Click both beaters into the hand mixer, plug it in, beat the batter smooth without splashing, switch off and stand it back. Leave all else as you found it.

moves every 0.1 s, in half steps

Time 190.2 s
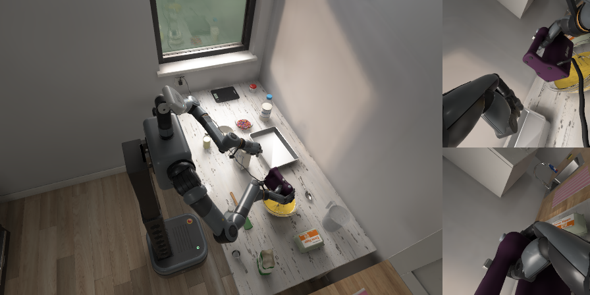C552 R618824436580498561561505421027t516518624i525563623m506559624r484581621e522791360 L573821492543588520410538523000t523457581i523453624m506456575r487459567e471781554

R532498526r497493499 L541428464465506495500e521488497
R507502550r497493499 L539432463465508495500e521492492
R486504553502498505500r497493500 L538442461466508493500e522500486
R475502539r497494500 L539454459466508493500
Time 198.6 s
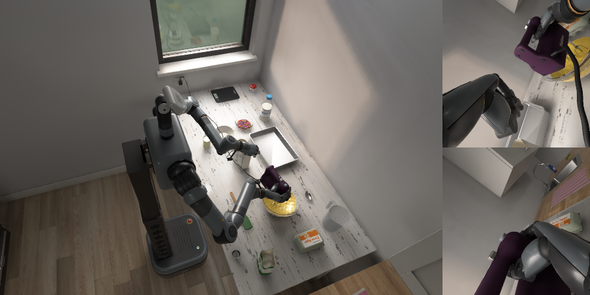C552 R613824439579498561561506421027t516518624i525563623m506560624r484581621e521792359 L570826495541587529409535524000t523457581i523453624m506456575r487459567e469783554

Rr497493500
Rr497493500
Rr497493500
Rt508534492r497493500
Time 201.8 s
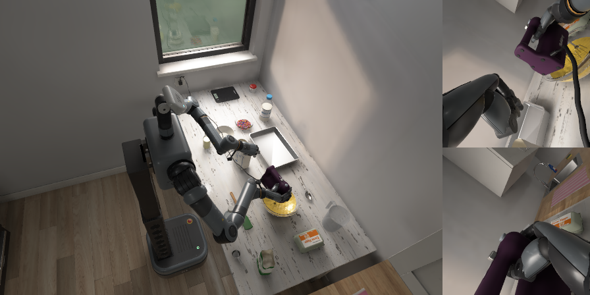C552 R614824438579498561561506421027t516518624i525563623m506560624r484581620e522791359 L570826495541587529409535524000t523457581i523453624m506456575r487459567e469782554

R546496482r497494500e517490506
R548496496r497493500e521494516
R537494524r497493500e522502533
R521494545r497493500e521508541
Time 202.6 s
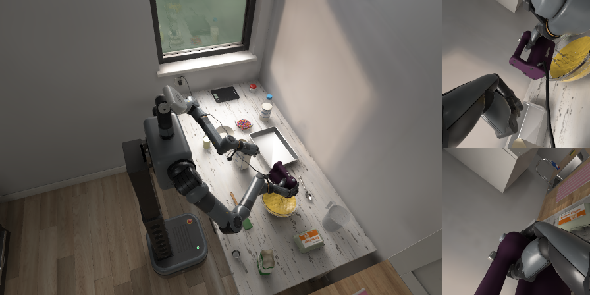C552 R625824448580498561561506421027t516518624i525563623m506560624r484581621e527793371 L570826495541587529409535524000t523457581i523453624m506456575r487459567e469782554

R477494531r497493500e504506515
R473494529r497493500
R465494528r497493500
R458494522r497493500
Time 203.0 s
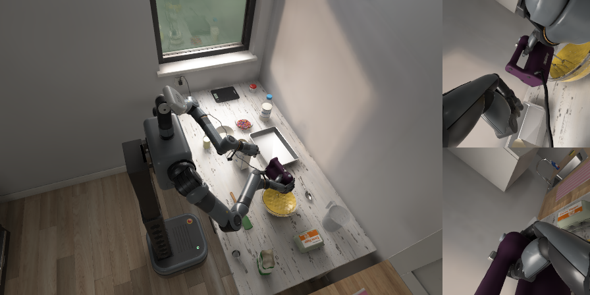C552 R620824454580498561561506421027t516518624i525563623m506560624r484581621e527795374 L571826495541587529409535524000t523457581i523453624m506456575r487459567e469783554

R448494516r497493500
R446494501r497493500
R458496476r497493500
R474496461r497493500e489492462
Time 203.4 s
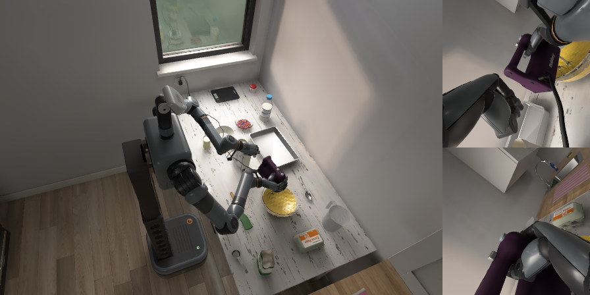C552 R610824455579498561561506421027t516518624i525563623m506560624r484581621e523797370 L570826495541587529409535524000t523457581i523453624m506456575r487459567e469783554

R487496472r497493500e496490476
Rr497493500e499496493
Rr497493500
Rr497493499
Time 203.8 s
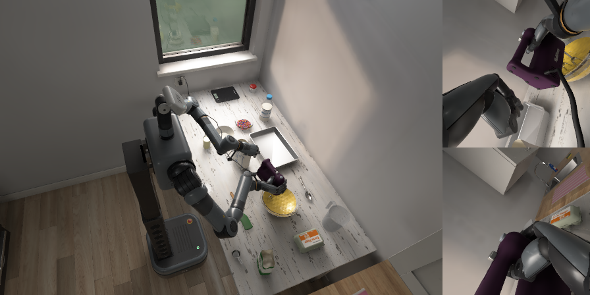C552 R608824451579498561561506421027t516518624i525563623m506560624r484581621e522796367 L571826495541587529409535524000t523457581i523453624m506456575r487459567e469782554

R497494501r497493499
Rr497493500
Rr497493500
Rr497493500
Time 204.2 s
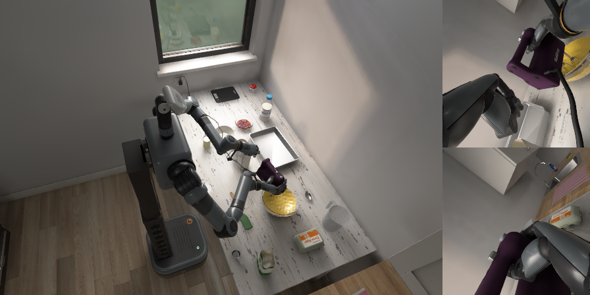C552 R608824451579498561561506421027t516518624i525563623m506560624r484581621e522796367 L570826495541587529409535524000t523457581i523453624m506456575r487459567e469782554

Rr497493500
Rr497493500
R497496496r497493500
R499496479r497493500
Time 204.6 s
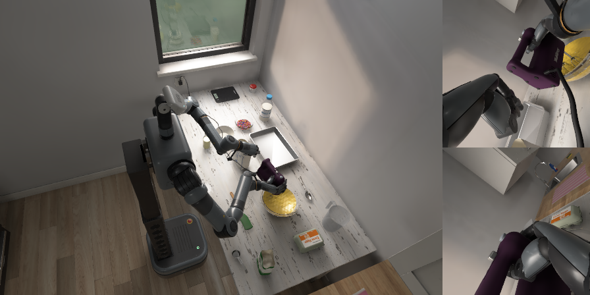C552 R608824451579498561561506421027t516518624i525563623m506560624r484581621e522796367 L570826495541587529409535524000t523457581i523453624m506456575r487459567e469782554

R500496462r497493500
R503496455r497493500
R508494460r497493500e501484474
R517494464r497493500e505484480
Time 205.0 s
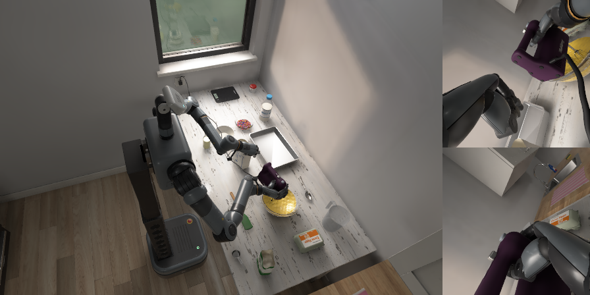C552 R610824443579498561561506421027t516518624i525563623m506560624r484581621e521793361 L570826495541587529409535524000t523457581i523453624m506456575r487459567e469783554

R523496471r497493500e505484485
R528496473r497493500e506486492
R534494474r497493500e511488496
R544494481r497493500e515490505
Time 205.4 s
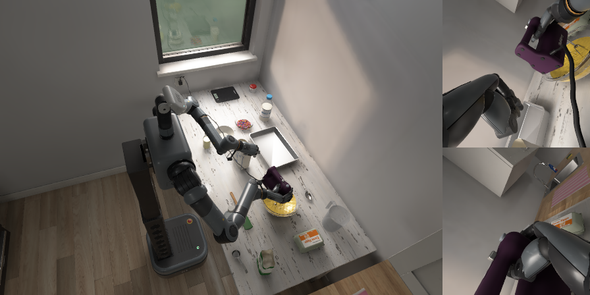C552 R615824438579498561561506421027t516518624i525563623m506560624r484581621e522791359 L570826495541587529409535524000t523457581i523453624m506456575r487459567e469782554

R548496492r497493500e522492515
R541494517r497493500e524500529
R525494541r497493500e522506539
R509494551r497493500e517508539
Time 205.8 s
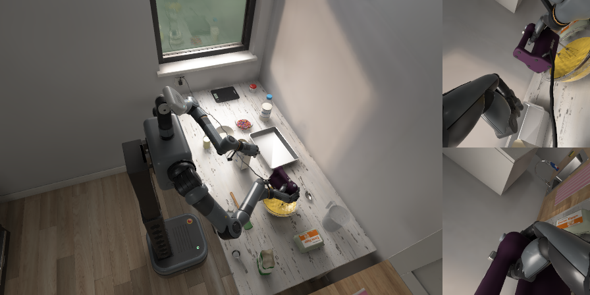C552 R625824438579497561561506421027t516518624i525563623m506560624r484581621e526791365 L571826495541587529409535524000t523457581i523453624m506456575r487459567e469783554

R498494547r497493500e512508532
R488494541r497493500e508508526
R483494536r497493499e505506522
R478494532r497493499e500508518
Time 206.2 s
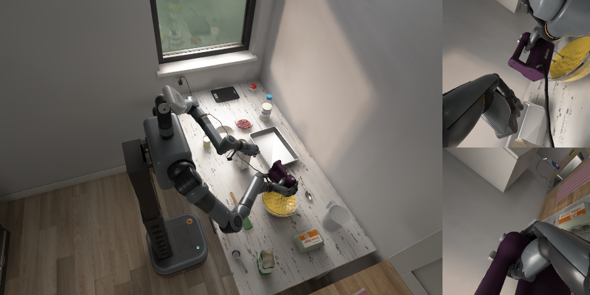C552 R624824450580498561561506421027t516518624i525563623m506560624r484581621e528793372 L570826495541587529409535524000t523457581i523453624m506456575r487459567e469782554

R473494529r497493500e499508513
R465494528r497494500e497508507
R460494523r497494500e495508502
R450494516r497493500e489510495
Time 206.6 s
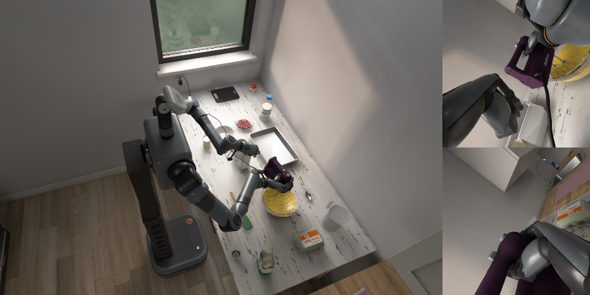C552 R618824456580498561561506421027t516518624i525563623m506560624r484581620e527795374 L570826495541587529409535524000t523457581i523453624m506456575r487459567e469783554

R445494505r497493500e484508486
R454494481r497493500e485502471
R471496458r497493500e485494457
R486498449r497493500e487488456
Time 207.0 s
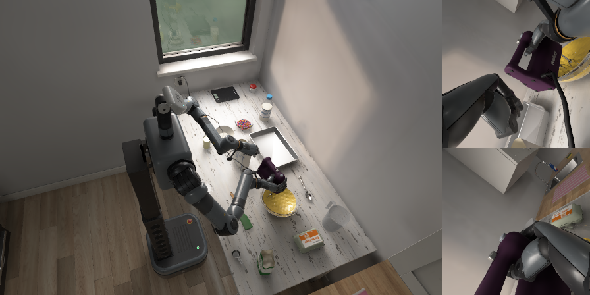C552 R609824454580498561561506421027t516518624i525563623m506560624r484581621e523796368 L570826495541587529409535524000t523457581i523453624m506456575r487459567e469783554

R496496452r497493500e493484463
R505496456r497493500e497484470
R511494463r497493500e498486475
R516494466r497493500e502486481
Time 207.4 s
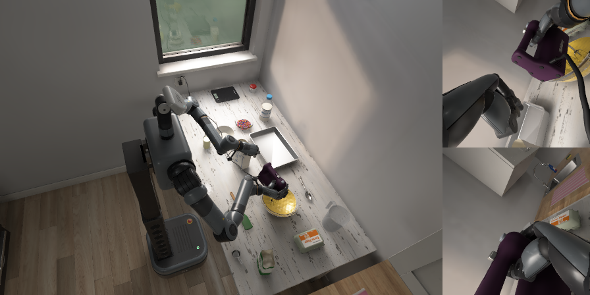C552 R610824443579498561561506421027t516518624i525563623m506560624r484581621e521793361 L570826495541587529409535524000t523457581i523453624m506456575r487459567e469783554

R522494468r497493500e505486485
R529496472r497493500e507486490
R534496474r497493500e511488496
R544496481r497493500e515490505
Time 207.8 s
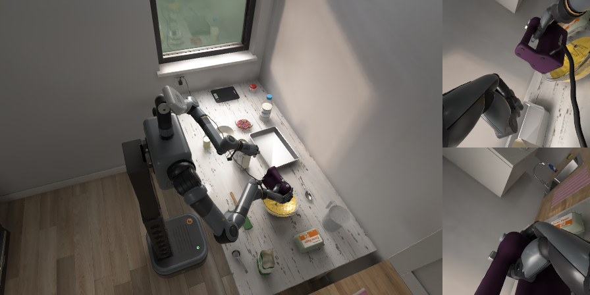C552 R616824437579497561561506421027t516518624i525563623m506560624r484581621e523790359 L570826495541587529409535524000t523457581i523453624m506456575r487459567e469783554

R550494493r497493500e519492516
R540494519r497493500e521500530
R522496542r497493500e522506539
R507494550r497493500e517510539
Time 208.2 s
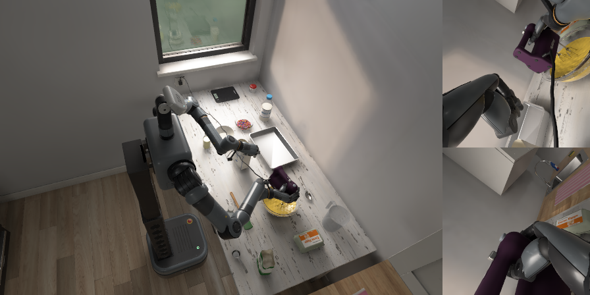C552 R625824440579497561561506421027t517518624i525563623m506559624r484581621e526791366 L571826495541587529409535524000t523457581i523453624m506456575r487459567e469782554

R498492546r497493500e513508533
R489494541r497493500e507508528
R483494536r497493500e505508522
R478494532r497493500e501508516
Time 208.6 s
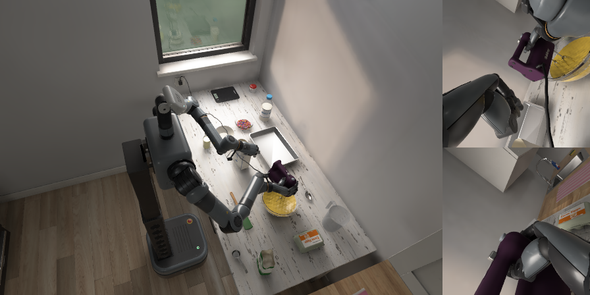C552 R624824450580498560561506421027t517518624i525563623m506560624r484581621e528793372 L570826495541587529409535524000t523457581i523453624m506456575r487459567e469782554

R476494528r497493500e502508514
R483494518r497493499e501504507
Rr497493499e502500501
Rr497493500
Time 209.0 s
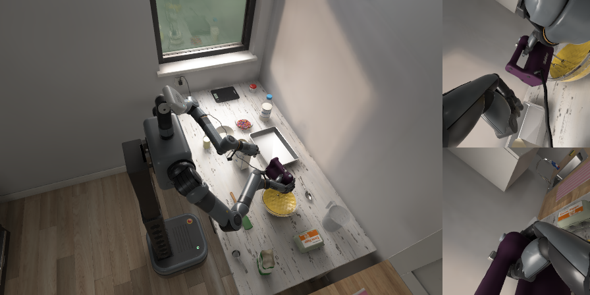C552 R621824454580498561561506421027t516518624i525563623m506560624r484581620e528794374 L570826495541587529409535524000t523457581i523453624m506456575r487459567e469783554

Rr497494500
Rr497494500
R496496498r497493500
Rr497493500
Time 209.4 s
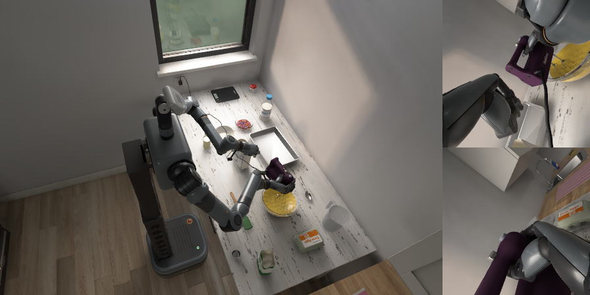C552 R621824453579498561561506421027t516518624i525563623m506560624r484581620e528794374 L570826495541587529409535524000t523457581i523453624m506456575r487459567e469783554

Rr497493500
Rr497493500
R493494501r497493500
R477494511r497493500
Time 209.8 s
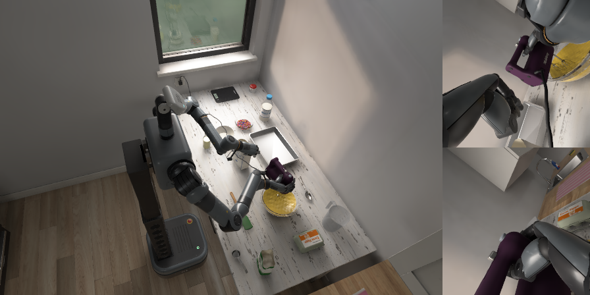C552 R621824454579498561561506421027t516518624i525563623m506560624r484581621e527794374 L570826495541587529409535524000t523457581i523453624m506456575r487459567e469783554

R460494519r497493500
R448494517r497493500
R447494504r497493500
R458494476r497493500e488498470
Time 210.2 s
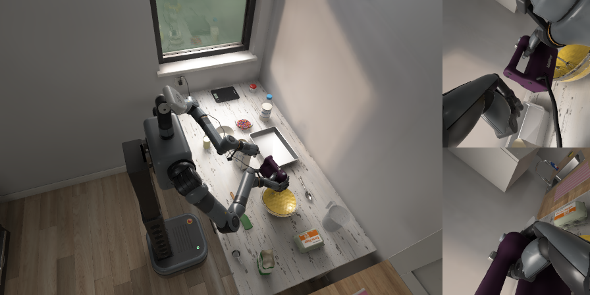C552 R613824457579498561561506421027t516518624i525563623m506560624r484581621e524796372 L570826495541587529409535524000t523457581i523453624m506456575r487459567e469783554

R474496452r497493500e489488457
R490496447r497493500e491486458
R499496451r497493500e493486463
R506496459r497493500e498486472
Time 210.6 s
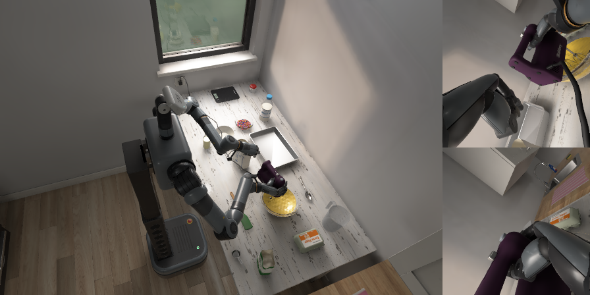C552 R608824448579498561561506421027t516518624i525563623m506560624r484581621e522794364 L570826495541587529409535524000t523457581i523453624m506456575r487459567e469783554

R512494466r497493500e499484478
R517494468r497493500e501486483
R522496468r497493500e504486486
R530498470r497493500e509488491
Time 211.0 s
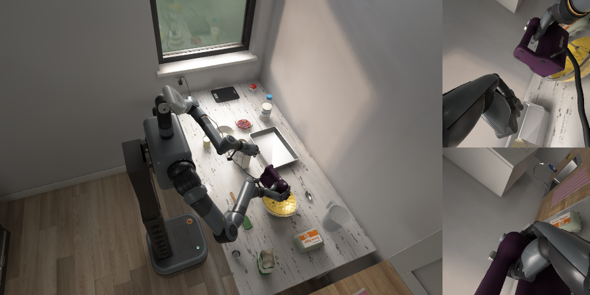C552 R612824440579498561561506421027t516518624i525563623m506560624r484581621e522791360 L570826495541587529409535524000t523457581i523453624m506456575r487459567e469782554

R539496474r497493500e512488497
R546494482r497493500e516490508
R547494498r497493500e520494518
R537494524r497493500e522502533
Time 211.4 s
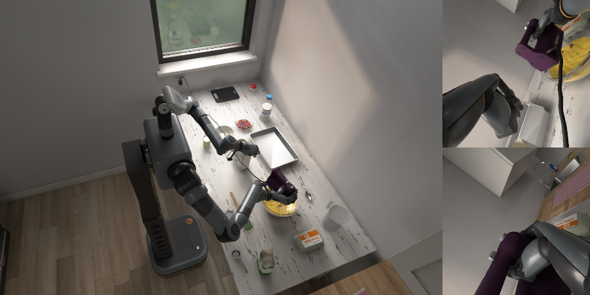C552 R623824436579497561561506421027t516518624i525563623m506560624r484581621e525790361 L570826495541587529409535524000t523457581i523453624m506456575r487459567e469782554

R519494544r497493500e521508541
R505494551r497493500e515508538
R496494547r497493500e512508532
R488494539r497493500e508508526
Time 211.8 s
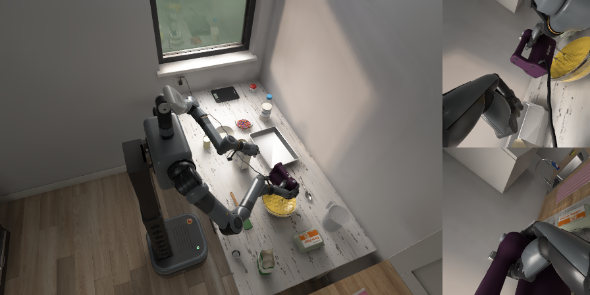C552 R625824446579498561561506421027t516518624i525563623m506559624r484581621e528792370 L570826495541587529409535524000t523457581i523453624m506456575r487459567e469782554

R482494534r497493500e505506518
R477494531r497493500e501508516
R472494531r497493500e499508513
R465494528r497493500e497508507
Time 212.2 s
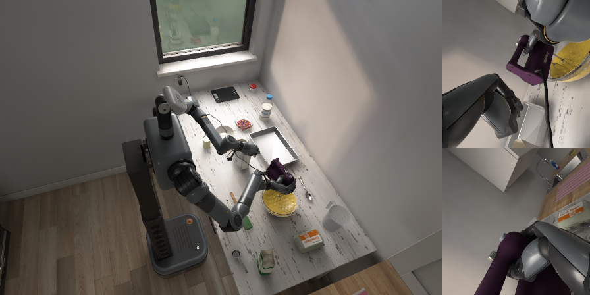C552 R621824453580498561561506421027t516518624i525563623m506560624r484581621e528794374 L570826495541587529409535524000t523457581i523453624m506456575r487459567e469782554

R458494522r497493500e493508501
R448494516r497493500e487510494
R446494501r497493500e485508484
R456494475r497493500e485500466
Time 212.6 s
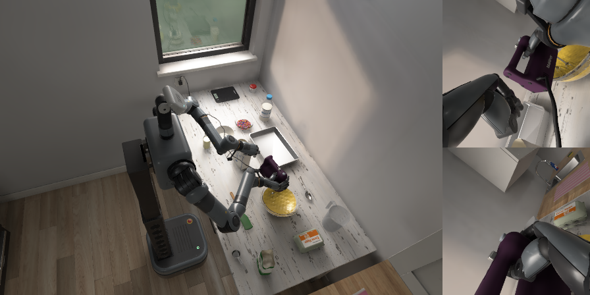C552 R612824457580498561561506421027t516518624i525563623m506560624r484581621e525796373 L570826495541587529409535524000t523457581i523453624m506456575r487459567e469783554

R473496454r497493499e485490456
R489498448r497493499e489486457
R499496451r497493500e493486463
R507494457r497493500e497486470
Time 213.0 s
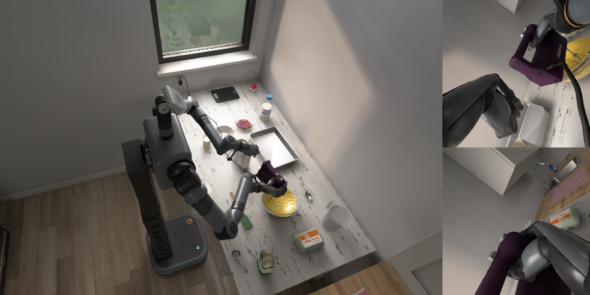C552 R608824446579498561561506421027t516518624i525563623m506560624r484581620e522794364 L570826495541587529409535524000t523457581i523453624m506456575r487459567e469783554

R513494464r497493500e500484476
R517494468r497493500e503484484
R522496468r497493500e504486486
R530496470r497493500e506488492
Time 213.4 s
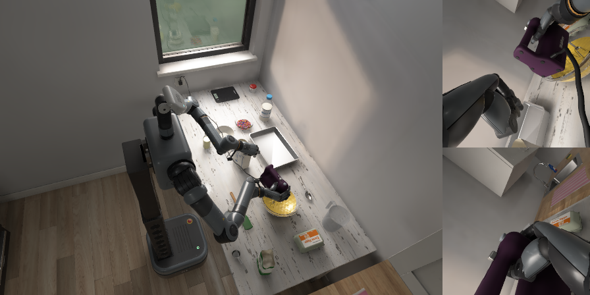C552 R613824439579498561561506421027t516518624i525563623m506560624r484581621e522791360 L570826495541587529409535524000t523457581i523453624m506456575r487459567e469782554

R539496474r497493500e512488499
R545494484r497493500e516492508
R547494498r497493500e521494516
R537494524r497493500e522502533
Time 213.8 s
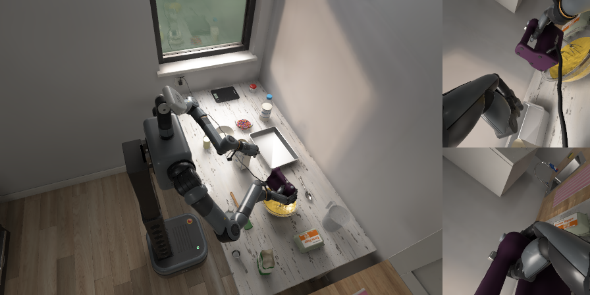C552 R622824436579497561561506421027t517518624i525563623m506560624r484581621e525790361 L570826495541587529409535524000t523457581i523453624m506456575r487459567e469783554

R522494539r497493500e521506536
R505494527r497493500e512504521
Rr497493500e505498504
R495494496r497493500
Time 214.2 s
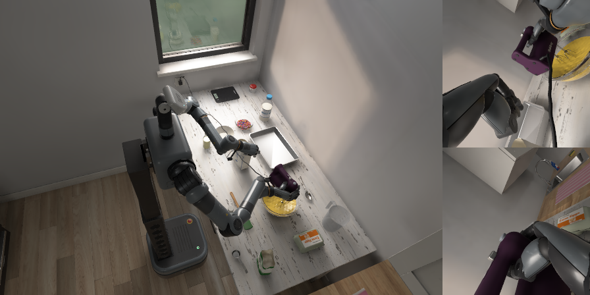C552 R626824442580498561561506421027t517518624i525563623m506559624r484581621e527791367 L571826495541587529409535524000t523457581i523453624m506456575r487459567e469782554

Rr497493500
Rr497493500
Rr497493500
Rr497493499
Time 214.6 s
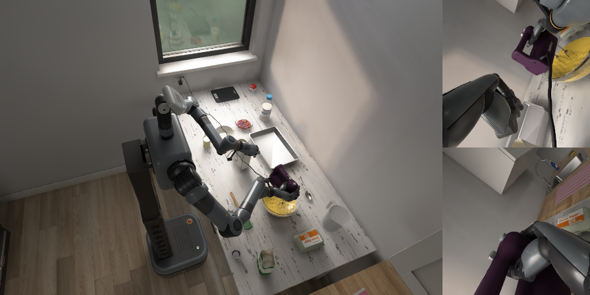C552 R626824441580498561561506421027t517518624i525563623m506559624r484581621e527791366 L570826495541587529409535524000t523457581i523453624m506456575r487459567e469782554

Rr497493499
Rr497493500
Rr497494500
R498496510t507534493r497494500
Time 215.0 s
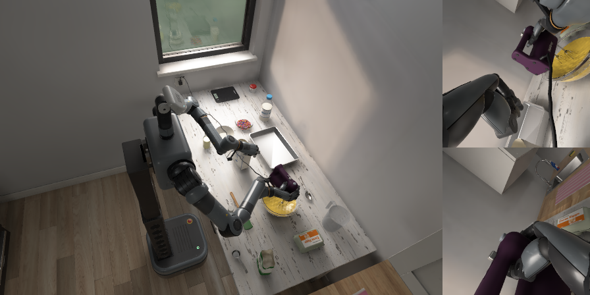C552 R625824441580498561561506421027t517518624i525563623m506559624r484581621e527791366 L570826495541587529409535524000t523457581i523453624m506456575r487459567e469782554

R498496528r497493500
R494494541r497493500
R487494542r497493500
R480494537r497493500
